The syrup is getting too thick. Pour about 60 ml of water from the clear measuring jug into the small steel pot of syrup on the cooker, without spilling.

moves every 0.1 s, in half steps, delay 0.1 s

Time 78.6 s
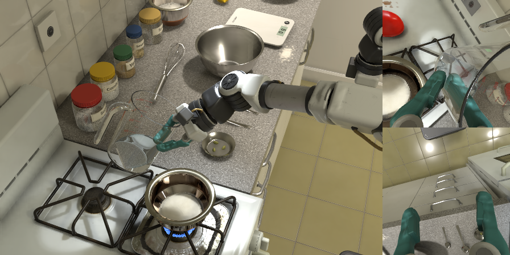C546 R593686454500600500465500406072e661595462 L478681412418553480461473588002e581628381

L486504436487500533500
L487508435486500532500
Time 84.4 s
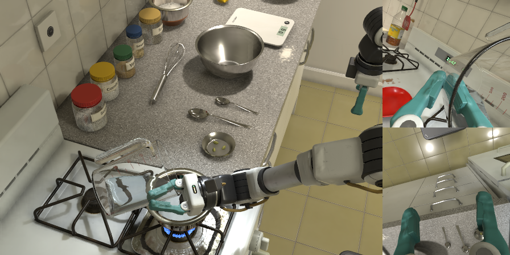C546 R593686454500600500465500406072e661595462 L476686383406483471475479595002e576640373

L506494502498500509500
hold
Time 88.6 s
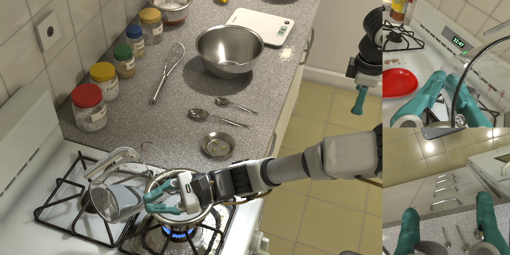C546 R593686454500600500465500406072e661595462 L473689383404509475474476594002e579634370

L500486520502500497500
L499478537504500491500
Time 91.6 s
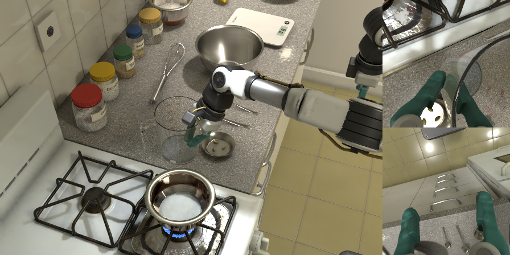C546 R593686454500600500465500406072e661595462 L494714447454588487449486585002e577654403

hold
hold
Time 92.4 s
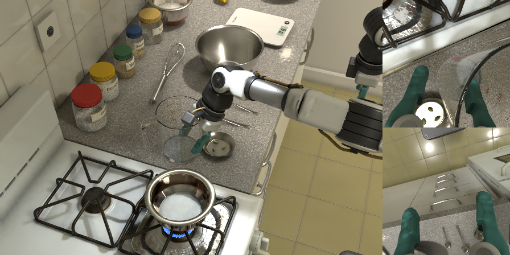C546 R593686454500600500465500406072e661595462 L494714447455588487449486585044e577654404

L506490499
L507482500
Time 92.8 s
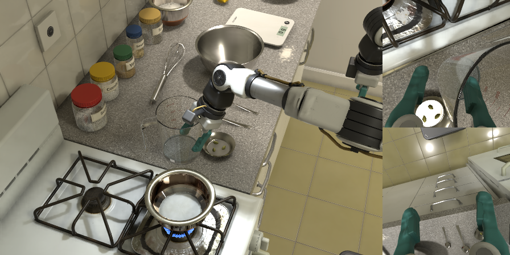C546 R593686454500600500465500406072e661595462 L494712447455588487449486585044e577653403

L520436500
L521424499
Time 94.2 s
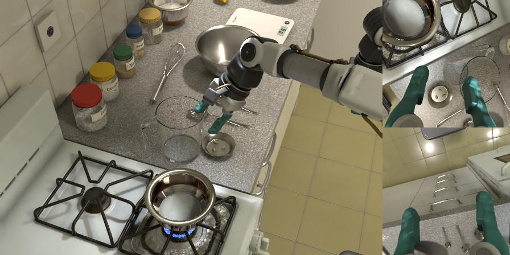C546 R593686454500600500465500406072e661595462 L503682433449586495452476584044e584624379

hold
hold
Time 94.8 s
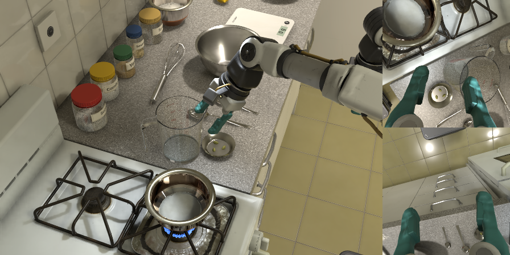C546 R593686454500600500465500406072e661595462 L504682433449586495452476584044e584624379

hold
hold
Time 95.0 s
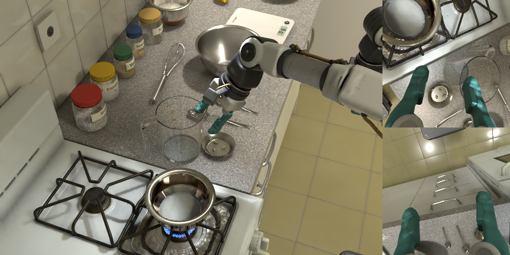C546 R593686454500600500465500406072e661595462 L504682433449586495452476584044e584624379

hold
hold
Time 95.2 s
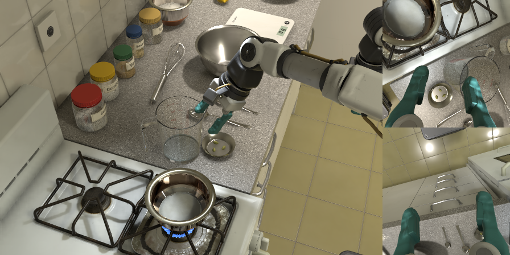C546 R593686454500600500465500406072e661595462 L504682433449586495452476584044e584624379

hold
hold
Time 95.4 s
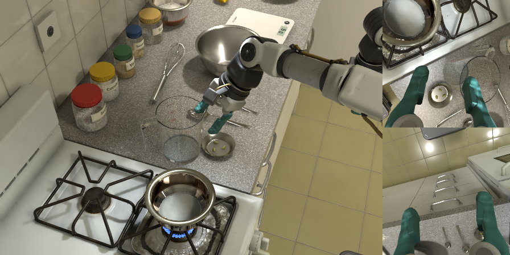C546 R593686454500600500465500406072e661595462 L504682433449586495452476584044e584624379

done
